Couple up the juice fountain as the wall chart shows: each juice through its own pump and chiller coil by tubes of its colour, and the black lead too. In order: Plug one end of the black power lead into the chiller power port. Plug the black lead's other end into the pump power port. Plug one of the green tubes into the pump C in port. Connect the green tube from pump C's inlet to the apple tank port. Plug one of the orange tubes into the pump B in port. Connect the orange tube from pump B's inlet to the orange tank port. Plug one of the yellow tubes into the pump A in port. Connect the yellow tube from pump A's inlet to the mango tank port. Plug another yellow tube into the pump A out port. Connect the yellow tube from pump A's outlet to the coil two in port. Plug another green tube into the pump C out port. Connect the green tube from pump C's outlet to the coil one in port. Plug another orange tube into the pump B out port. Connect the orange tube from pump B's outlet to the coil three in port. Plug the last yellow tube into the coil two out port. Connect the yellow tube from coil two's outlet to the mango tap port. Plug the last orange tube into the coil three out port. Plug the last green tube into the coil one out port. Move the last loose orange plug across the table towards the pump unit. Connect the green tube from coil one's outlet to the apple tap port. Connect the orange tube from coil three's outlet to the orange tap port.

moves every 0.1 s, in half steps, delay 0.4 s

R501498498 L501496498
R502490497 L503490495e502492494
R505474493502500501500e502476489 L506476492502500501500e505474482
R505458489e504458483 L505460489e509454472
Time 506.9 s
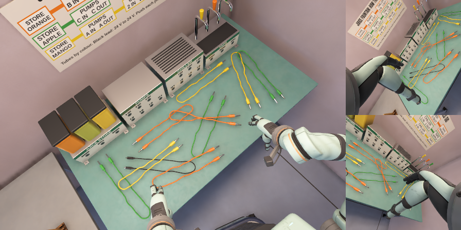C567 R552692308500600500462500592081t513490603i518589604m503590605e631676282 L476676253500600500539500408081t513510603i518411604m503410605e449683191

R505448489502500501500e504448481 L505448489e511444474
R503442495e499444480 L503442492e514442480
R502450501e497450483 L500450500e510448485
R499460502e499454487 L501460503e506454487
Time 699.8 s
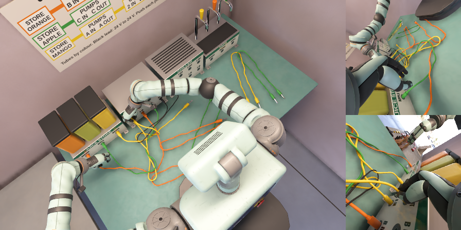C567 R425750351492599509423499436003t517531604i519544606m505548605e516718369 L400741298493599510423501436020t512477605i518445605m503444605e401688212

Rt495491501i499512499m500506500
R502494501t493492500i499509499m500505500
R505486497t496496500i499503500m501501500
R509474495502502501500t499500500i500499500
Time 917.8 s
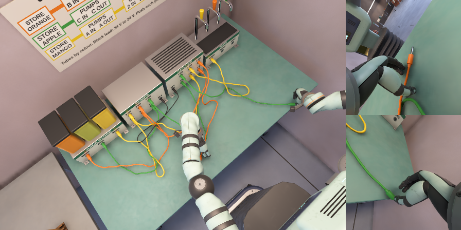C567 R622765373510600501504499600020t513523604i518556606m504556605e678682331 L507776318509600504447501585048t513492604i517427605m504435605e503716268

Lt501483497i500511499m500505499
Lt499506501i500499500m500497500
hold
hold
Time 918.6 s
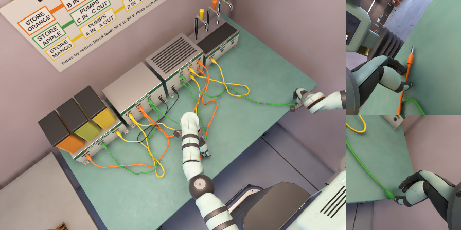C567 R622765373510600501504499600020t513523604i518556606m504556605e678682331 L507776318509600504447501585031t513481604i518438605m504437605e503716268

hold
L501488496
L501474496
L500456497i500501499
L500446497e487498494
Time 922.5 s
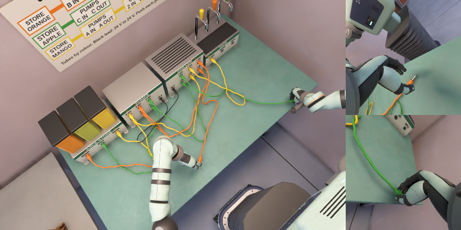C567 R620768375510599502484499599009t512526604i518548606m504549604e678683332 L491756297504599510406500534039t512487604i518435605m504435605e470717233

R496494505502464501500 L472482461500466500500
R495494506502464501500 L472480461501466498500
R495494506500464500500 L472480461500466500500
R496494505500464500500 L474482460500466500500
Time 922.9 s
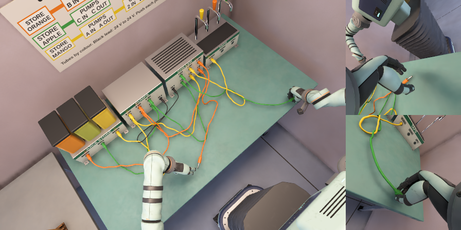C567 R618767377510599505457499590009t513526604i519547606m504548605e680681329 L484752288501599511400500508039t512487604i518435605m504435605e465716218

R496494505500464500500 L474482460501466498500
R496494505500464500500 L472482461500466497500
R496496505500464500500 L472482461498466499500
R495496506500464500500 L472482461500468500500
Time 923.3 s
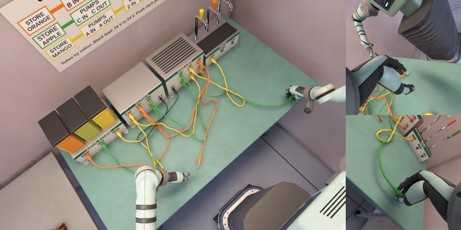C567 R617767378508599508437499577009t513526604i519547606m504548605e681679328 L479749281498599512401500484039t512487604i518435605m504435605e463714204

R495494506500462500500 L472482461500468500500
R496494505500462500500 L476482464500470500500
R496494505500462500500 L482486472500476500500
R495494506500462500500 L489492483500484500500
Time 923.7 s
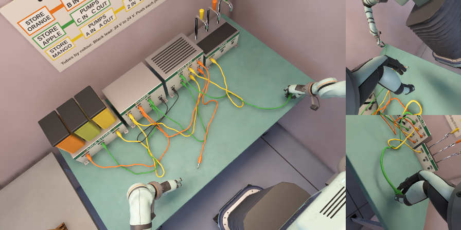C567 R616766380505599509416499554009t513526604i519547606m504548605e681679328 L472745271496599511410501455039t512487604i518435605m504435605e463709190

R493494505502464501500
R493496505502464501500 L500496497
R496494505500464500500t503520493
R496494505500462500500
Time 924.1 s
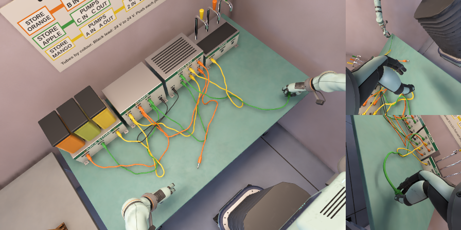C567 R615765382503599511404500528009t513526604i519547606m504548605e680681330 L467742264493599510422501438039t512487604i518435605m504435605e466704178

R496494505500464500500
R495496506500464500500
R495494506502464501500
R498494506502464501500
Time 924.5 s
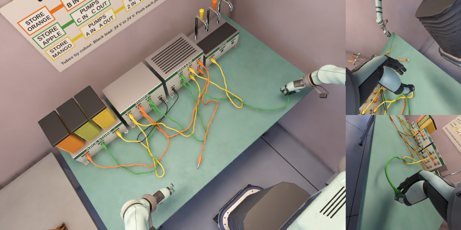C567 R613765383499599511400499504009t513526604i520548606m504548605e678684332 L466742264493599510422501437039t512487604i518435605m504435605e466703177

R496494505501464498500
R495496506501464498500
R495494506500464500500e480532520
R495494506500466500500e480538517 Le500502500
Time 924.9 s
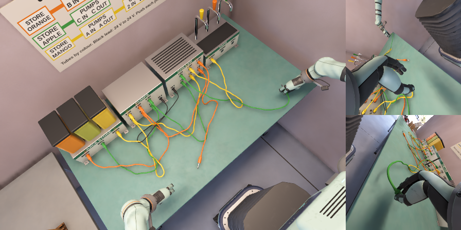C567 R612764385495599511404498472009t514526604i520548606m504548605e675688336 L466742264493599510422501437039t512487604i518435605m504435605e466703177

R496496505500474500500e483532514
R500496503500482500500
R500498500501490498500
hold
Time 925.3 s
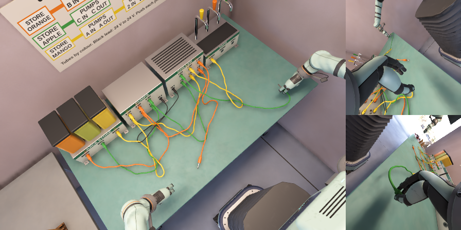C567 R611763386492599510416499446009t514526604i520548606m504548605e670694340 L466742264493599510422501437039t512487604i518435605m504435605e466703177

R500496497500500500500
hold
hold
hold
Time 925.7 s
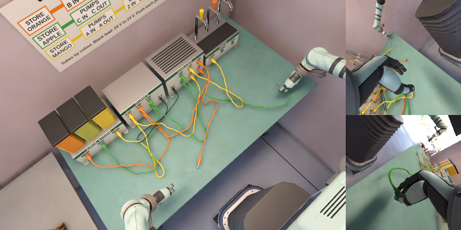C567 R610763387492599509423499437009t514526604i520548606m504548605e668699343 L466742264493599510422501437039t512487604i518435605m504435605e466703177

hold
R500496497 L501498498
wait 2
R501496498
hold
B501499500
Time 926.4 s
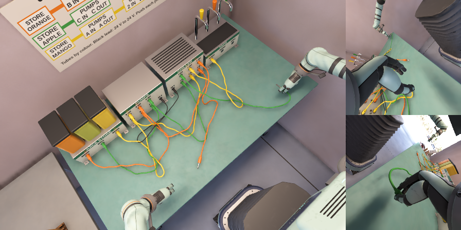C567 R610763387491599509422499437009t514526604i520548606m504548605e668699343 L466742264493599510422501437039t512487604i518435605m504435605e466703177

B508496500
B518491500
B528486500
B537482500
B545478500
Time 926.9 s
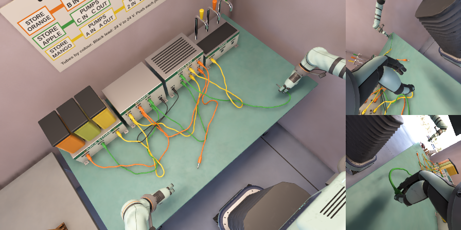C567 R610763387492599509422499437009t514526604i520548606m504548605e668699343 L466742264493599510422501437039t512487604i518435605m504435605e466703177

B550475500
B554473500
B557472500
B557472500
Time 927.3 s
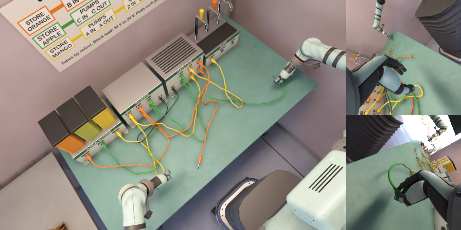C567 R606763403491599509422499437009t514526604i520548606m504548605e664699356 L462742280493599510422501437039t512487604i518435605m504435605e463703190

B555473500
B551475501
B545478501
B537482500
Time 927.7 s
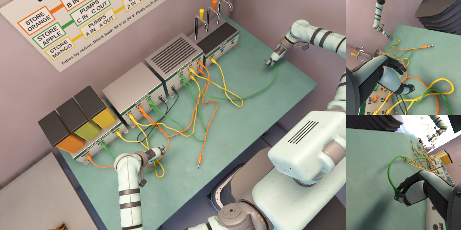C567 R601763426491599509422499437009t514526604i520548606m504548605e658699382 L457742303493599510422501437039t512487604i518435605m504435605e457703216

B529486500
B519491500
B509496500
hold
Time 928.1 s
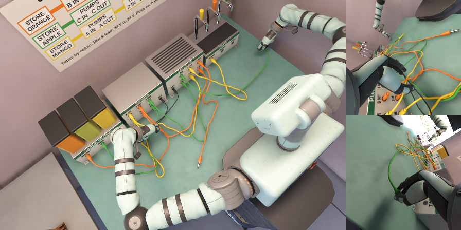C567 R593763453492599509423499437009t514526604i520548606m504548605e652698406 L450742330493599509422501437039t512487604i518435605m504435605e451703240

hold
hold
hold
Rt500520493m500494497
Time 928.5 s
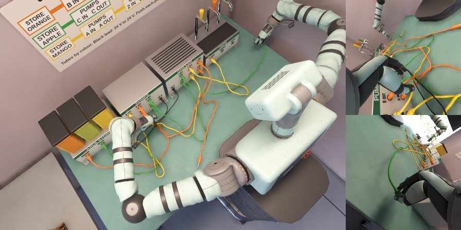C567 R592763461491599509422499437009t514526604i520548606m504548605e650698416 L448742338493599509422501437039t512487604i518435605m504435605e448703250

L501498498
hold
hold
hold
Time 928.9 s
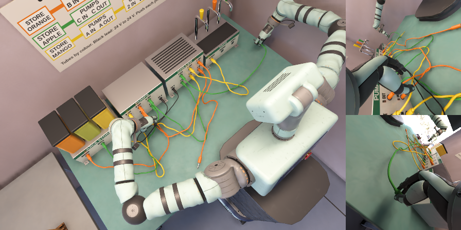C567 R591763460492599509423499437009t514526604i520548606m504548605e649699416 L448742337493599510423501437039t512487604i518435605m504435605e448703250

hold
hold
hold
hold
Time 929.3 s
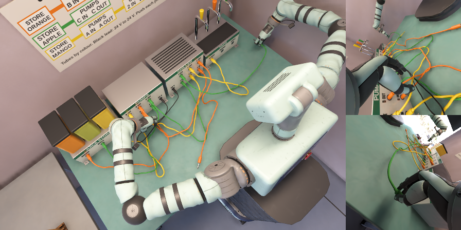C567 R592763460491599509422499437009t514526604i520548606m503547604e649699416 L448742337493599510422501437039t512487604i518435605m504435605e448703250

R494498495
R481498492
R465500486
R450504479
R435504474
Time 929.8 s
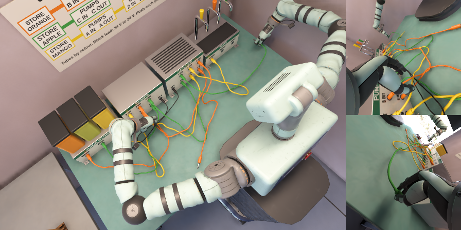C567 R592763460491599509423499437009t514526604i520548606m503547604e649699416 L448742337493599510422501437039t512487604i518435605m504435605e448703250

R425504474
R430506483
R440504497
R462502505
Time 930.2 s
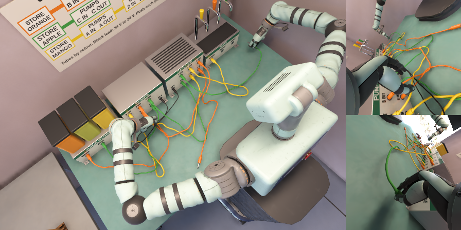C567 R582764457492599509422499437009t514526604i520548606m503547604e647700417 L448742337493599510422501437039t512487604i518435605m504435605e448703250

R481500510
hold
R500496500
hold
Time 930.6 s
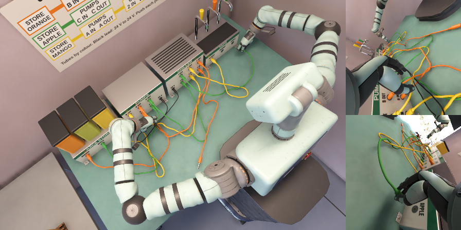C567 R567766455492599509423499437009t513526604i519547606m503548604e640704421 L448742337493599510422501437039t512487604i518435605m504435605e448703250

hold
R500496500505500504500
R497496503508502506500
R495494503511504509500
R493496505512502510500
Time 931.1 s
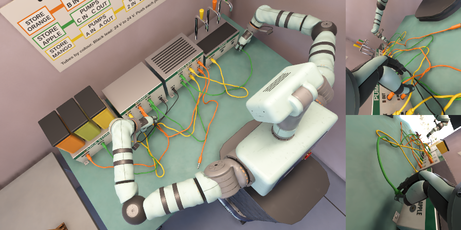C567 R566766456492599509423499437009t513526604i519547606m503548604e638706422 L448742337493599510422501437039t512487604i518435605m504435605e448703250

R492496506508500506500
R490496512e489498504
R490498512
R491498511
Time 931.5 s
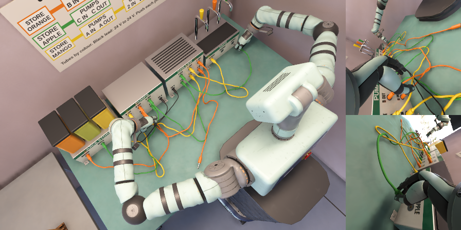C567 R565766457488598513422499438009t513526604i519547606m503548604e640705421 L448742337493599510422501437039t512487604i518435605m504435605e448703250

R496496505502502501500
hold
hold
hold
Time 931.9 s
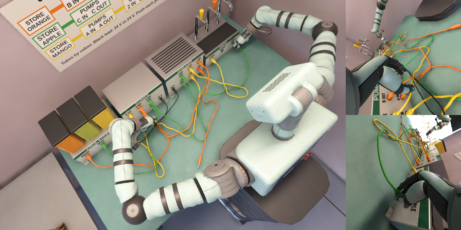C567 R563766459485597517422499438009t513526604i519547606m503548604e638706422 L448742337493599510423501437039t512487604i518435605m504435605e448703250

R497498503t503525489i497484492m501493496
R494496508t505536480i497475487m501488494
R491496511t505541474i496472483m501486492
R488498514t505541474i497471483
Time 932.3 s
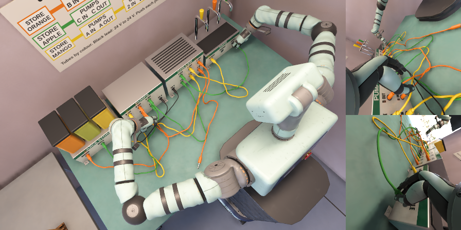C567 R562766460484597518421499438009t513526604i520547606m503548604e637706422 L448742337493599510422501437039t512487604i518435605m504435605e448703250

R489498517i498470483m501485492
R486498520t504539476i497469482m504487494
R485498521
R485500518
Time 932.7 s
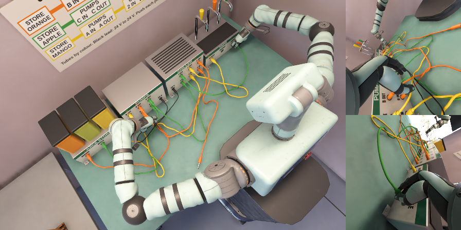C567 R561766461484597518421499438008t514528604i518548606m503548604e636707422 L448742337493599510422501437039t512487604i518435605m504435605e448703250

R488502514t500539476m497486493
hold
hold
hold
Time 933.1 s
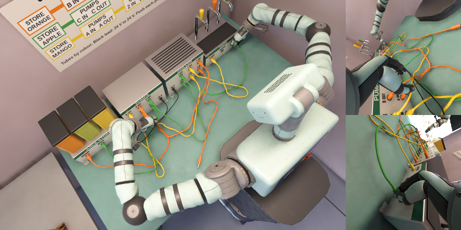C567 R559765464484597518422499438007t519528604i519548606m508548605e632708423 L448742337493599510422501437039t512487604i518435605m504435605e448703250

hold
hold
R497500503t499531484i497476487m498489494
R499500502t499512496i499491497m499496498
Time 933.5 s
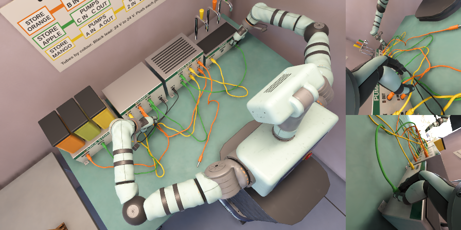C567 R558765465485597518422499438007t519528604i518548606m506547605e631708424 L448742337493599510422501437039t512487604i518435605m504435605e448703250

Rt500499500i500501500m501501500
R499500502500500500500t500499500m501502500
Rt500499499i500502499m501502500
Rt500499499i500502499m501503500
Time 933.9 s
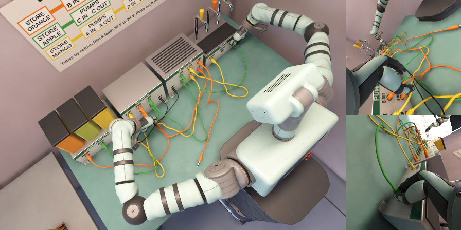C567 R558765465485597518422499438007t519527604i519548606m505547605e631708424 L448742337493599510422501437039t512487604i518435605m504435605e448703250

R505498494497500497500t498496500i500507500m500506501
R511498491495500496500t495496501i499508500m499507501
R513498488494498495500t494497501i499505500m498505500
R513498485491498492500t495501501m498502500
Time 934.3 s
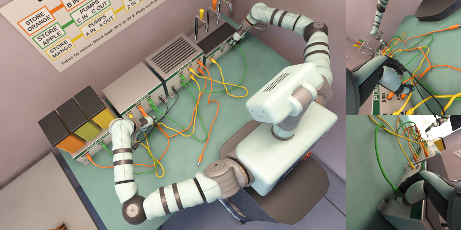C567 R558766465485597518422499438013t520524604i519550606m506549605e631708424 L448742337493599510423501437039t512487604i518435605m504435605e448703250

R512500486491498492500t497502500m498500500
R509498489494498495500
R505498494i500499500m499500500
hold
